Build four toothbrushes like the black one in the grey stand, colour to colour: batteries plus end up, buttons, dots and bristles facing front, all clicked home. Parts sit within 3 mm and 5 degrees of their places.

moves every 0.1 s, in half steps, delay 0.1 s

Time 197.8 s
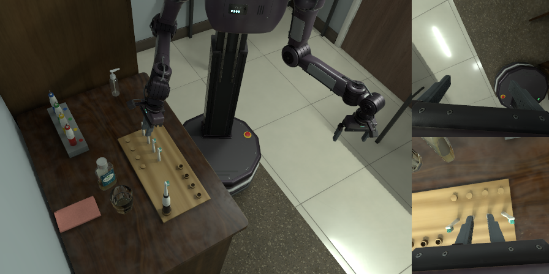C553 R465784463476596488453499588026e475734560 L667789468500600500400500496110e610740538

R514514491498496499500
R505508498
R500502500
hold
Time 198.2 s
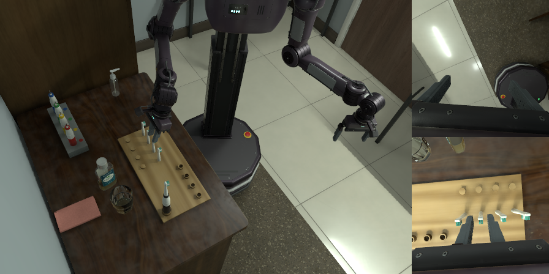C553 R470787460476596486450500586026e472734557 L667789468500600500400500496110e609740538

hold
hold
hold
R497500501
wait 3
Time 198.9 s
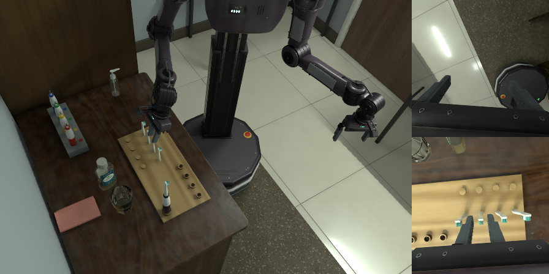C553 R470788460476596486450500586026e473734557 L667789468500600500400500496110e609740538

R499510504500498500500
R499526504
R499544504500498500500
R499558502
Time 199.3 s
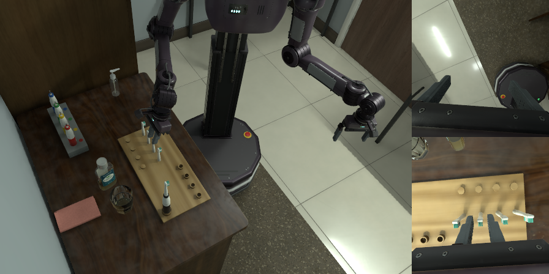C553 R469792460476596486449500586026e473734558 L667789469500600500400500496110e609740538

R501560503500498500500
R500552500
R500542500
R501532503
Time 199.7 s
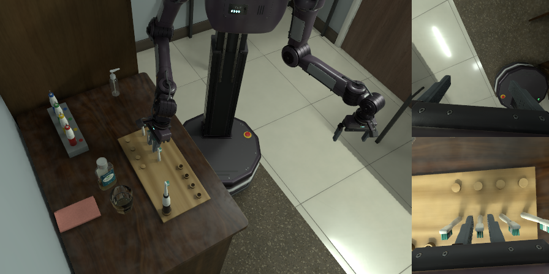C553 R469804460476596486448499585026e473735556 L667789468500600500400500496110e610740538

R501522503
R499514502498500499474
hold
hold
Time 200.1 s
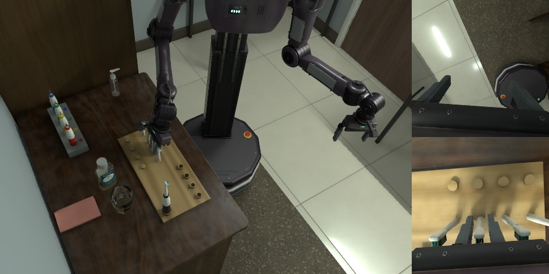C553 R470809460476596485448500585026e473735555 L667789468500600500400500496110e609740538

hold
hold
hold
R499496502
R499484502
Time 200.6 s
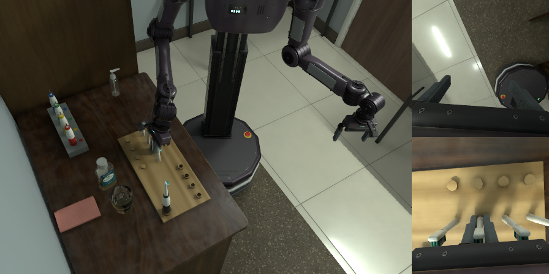C553 R470809460476596485448500585012e473735556 L667789468500600500400500496110e609740538

R499468502
R492444503
R479422505
R451418511
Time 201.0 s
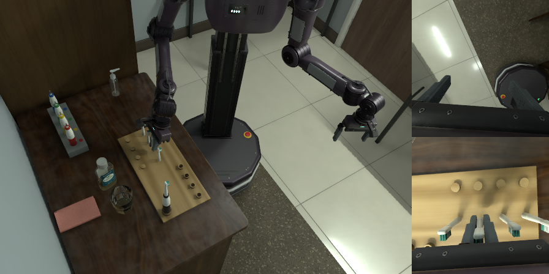C553 R469802460476596485448500585011e473734557 L667789468500600500400500496110e609740538

R422426517
R399440520
R388454522
R383466524
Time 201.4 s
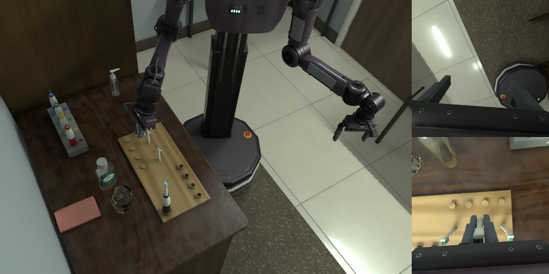C553 R453786463477596485448501585011e483736560 L667789469500600500400500496110e609740538

R379472527
R379474534
R382474537
R384472542
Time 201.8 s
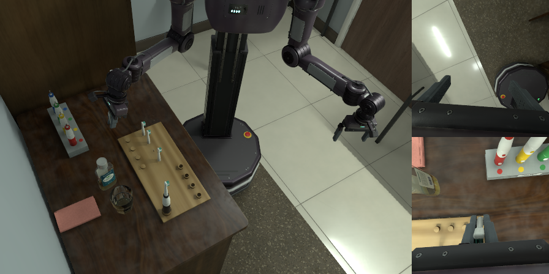C553 R427779469477596485448501585011e493739549 L667789468500600500400500496110e610740538

R385472547
R387472552
R389472557
R393472563
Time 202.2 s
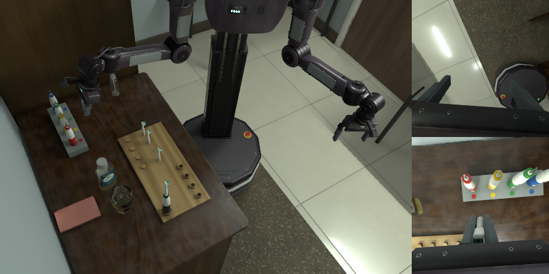C553 R402774479477596485448501585011e489740534 L667789468500600500400500496110e609740538

R396472566
R401474566
R411476561
R426482550
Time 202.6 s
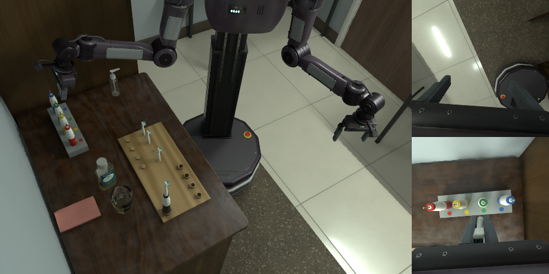C553 R380769492477596485448501585011e475737526 L667789468500600500400500496110e609740538

R444490538
R464500525
R483508515
R495506507
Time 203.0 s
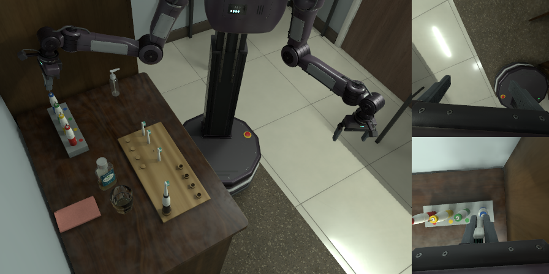C553 R366767501477596485448501585011e465733526 L666789469500600500400500496110e610740538

hold
hold
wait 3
R504498501
hold
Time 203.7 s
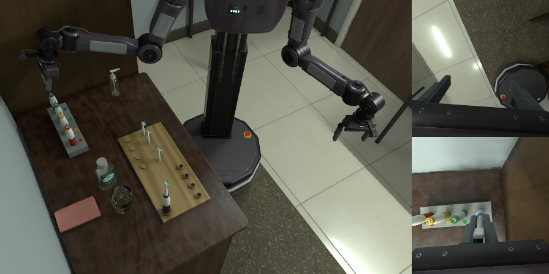C553 R366768501477596485448500585011e464733526 L667789468500600500400500496110e610740538

R504496501
hold
hold
R501504503
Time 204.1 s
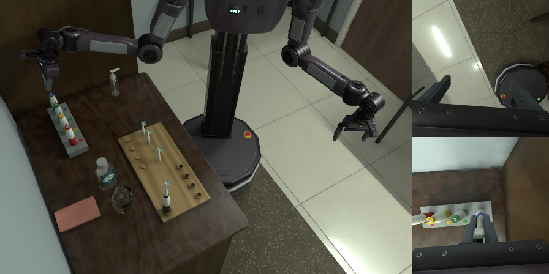C553 R366768501477596485448500585011e465733526 L667789468500600500400500496110e610740538

R503508503
R504508501
R502506501
R502506501
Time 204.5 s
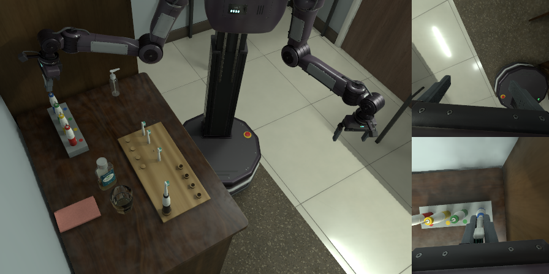C553 R366770501477596485448500585011e465733527 L667789468500600500400500496110e610740538

R501504503
R501504503
R501504503
hold
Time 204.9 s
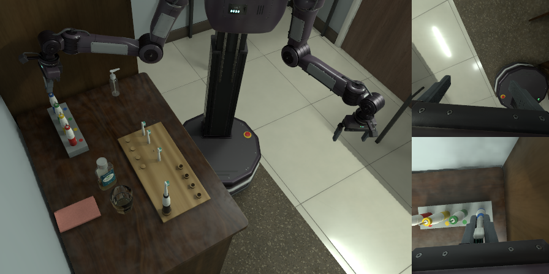C553 R366771501477596485448500585011e465733527 L667789468500600500400500496110e610740538

hold
hold
R504504501
R503510503
R501514503
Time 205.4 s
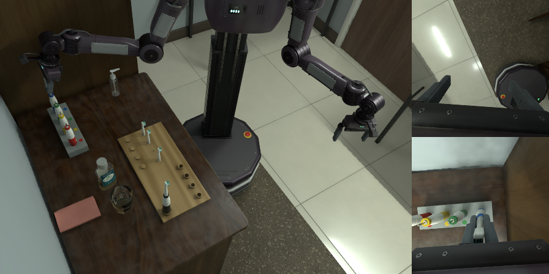C553 R366772501476596485448500585011e465733527 L667789468500600500400500496110e610740538

R501516503
R502516501
R504518501
R504520501
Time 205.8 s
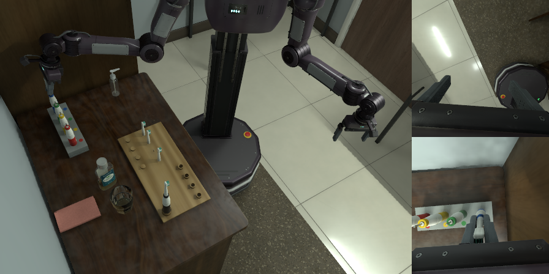C553 R366774501476596485448500585011e466734528 L667789469500600500400500496110e610740538

R502522501
R501518503
R503516503
R504508501
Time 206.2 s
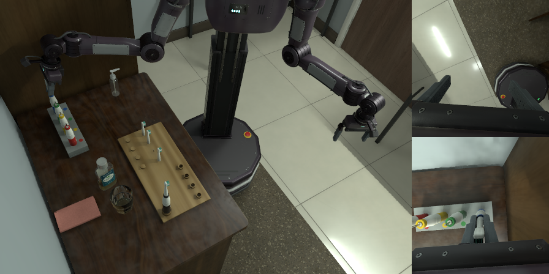C553 R366775501475596485448500585011e466734528 L667789469500600500400500496110e610740538

R502500501
R500492500
R501488503
R501488503
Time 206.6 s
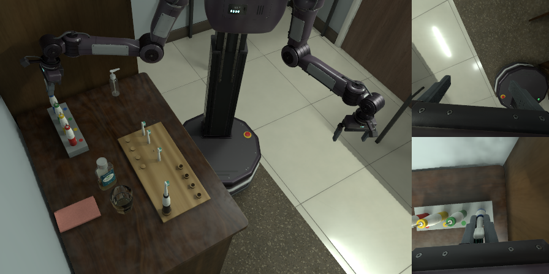C553 R366775501477596486448500585011e466734528 L666789468500600500400500496110e610740538

hold
hold
hold
R502502501
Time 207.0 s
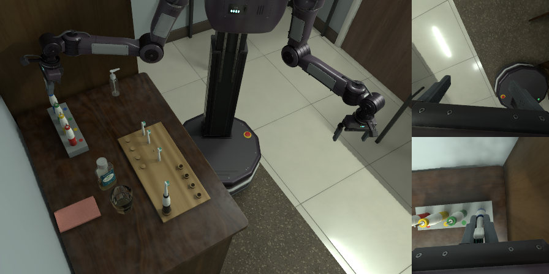C553 R366774501477596485448500585011e466734528 L667789469500600500400500496110e610740538

R501504503
R503504503
R503502503500500500514
hold
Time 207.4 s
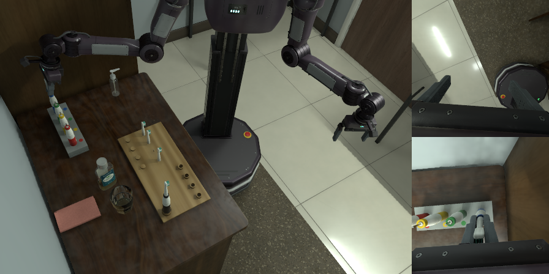C553 R366775501477596485448500585011e466734528 L667789468500600500400500496110e610740538

R502498501
hold
hold
hold
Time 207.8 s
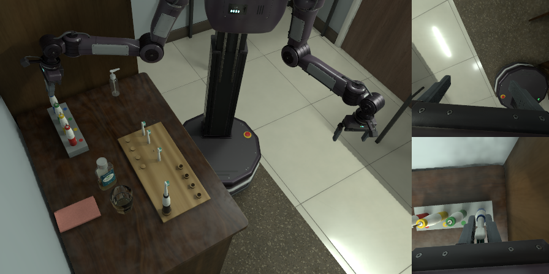C553 R366775501477596486448500585025e466734528 L667789468500600500400500496110e610740538

R503498503
R512492509
R525484512
R544480509
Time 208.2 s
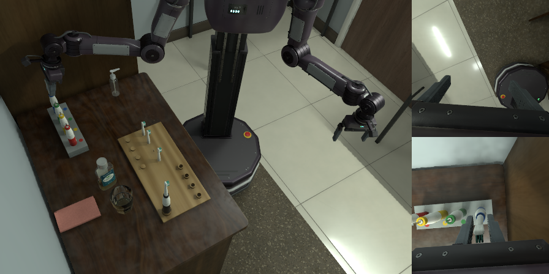C553 R368774502477596486448500585025e467734528 L667789468500600500400500496110e610740538

R563482499
R584494479
R599506457
R605512447
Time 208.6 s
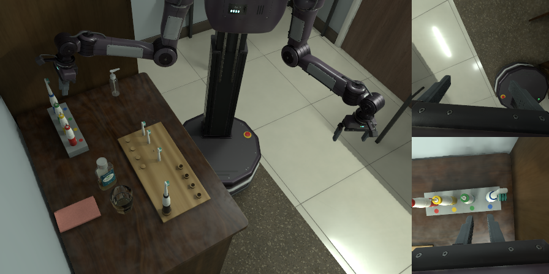C553 R383772499476596486448500585025e478737528 L667789468500600500400500496110e610740538

R606512443
R606514443500502500500
R606514443
R606514443
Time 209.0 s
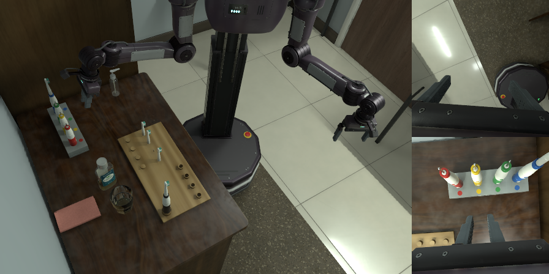C553 R407775487476596486449499586025e495740537 L667789468500600500400500496110e610740538

R606514443
R605516443
R605516443
R605514441
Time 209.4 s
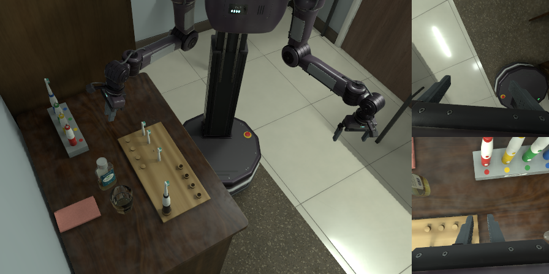C553 R430778474476596486449499586025e496738553 L667789469500600500400500496110e610740538

R605514443
R605516443
R605516443
R599514445
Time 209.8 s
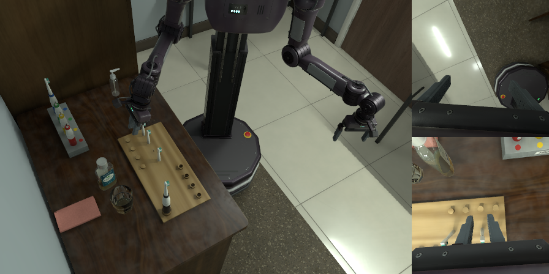C553 R454782461476596486449499586025e483736559 L667789469500600500400500496110e610740538

R588512451500502500500
R570514459
R553516469
R533516483
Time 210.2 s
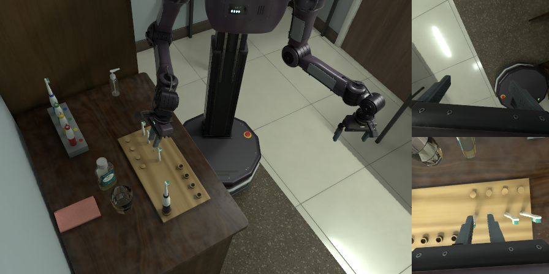C553 R473785451475596487450499586025e472736549 L667789468500600500400500496110e610740538

R514514493
R505508498
hold
hold
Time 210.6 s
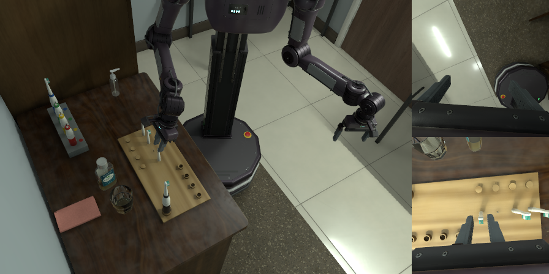C553 R476788449476596486450499586025e471736546 L667789469500600500400500496110e609740538

hold
hold
hold
R495500502
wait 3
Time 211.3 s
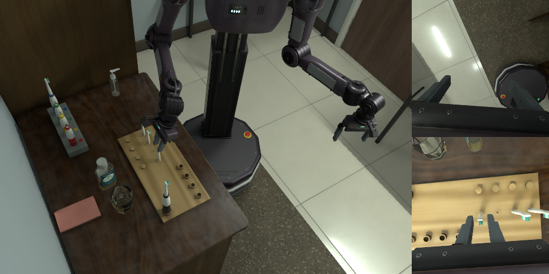C553 R476788449476596486450499586025e472736546 L667789468500600500400500496110e609740538

R499510502498498499500
R499524502498496499500
R501544503500496500500
R502558501
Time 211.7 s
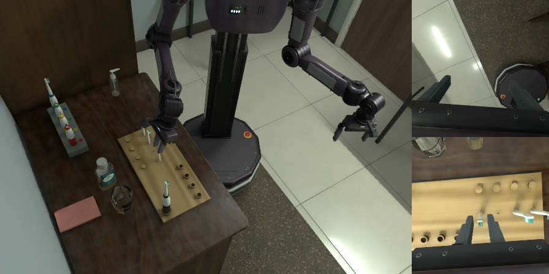C553 R476792450476596485448500585025e472736547 L667789468500600500400500496110e609740538

R500558500
R499552502
R499544502
R499532502
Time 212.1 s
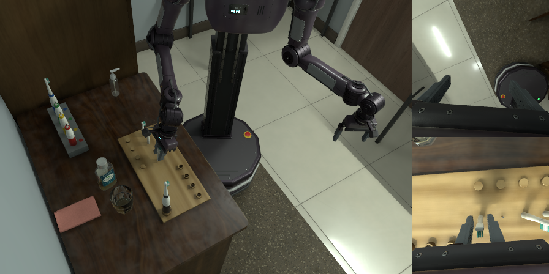C553 R476804449476596486448500585025e473737545 L667789468500600500400500496110e609740538

R501520503
R501512503500500500475
hold
hold
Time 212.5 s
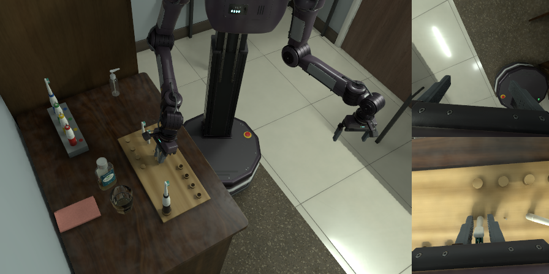C553 R476809450476596486448500585025e474737545 L667789468500600500400500496110e609740538

R499500502
R499500502
hold
hold
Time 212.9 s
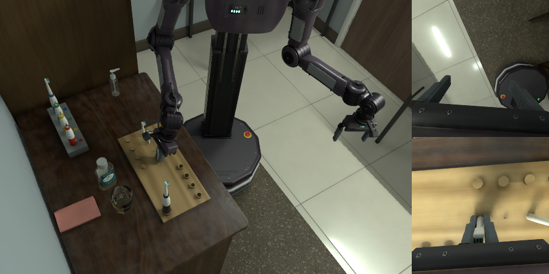C553 R476809450476596486448500585012e474737545 L667789468500600500400500496110e609740538

hold
R499496502
R499486502
R497470501
R492446503
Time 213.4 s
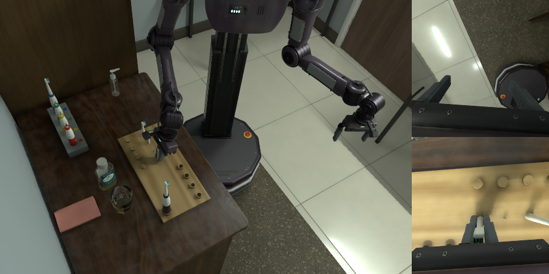C553 R476807450476596486448500585011e473737545 L667789468500600500400500496110e609740538

R481426510
R455422521
R431426528
R410438537
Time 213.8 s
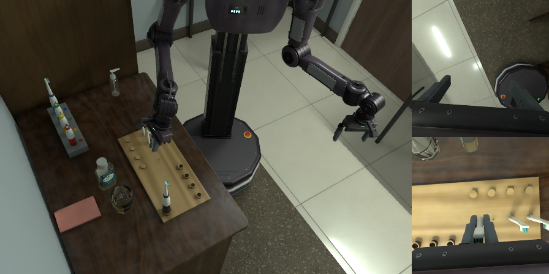C553 R469791452476596485447500585011e473736549 L667789468500600500400500496110e609740538

R398452541500500500500
R391462543
R389468542
R391472543
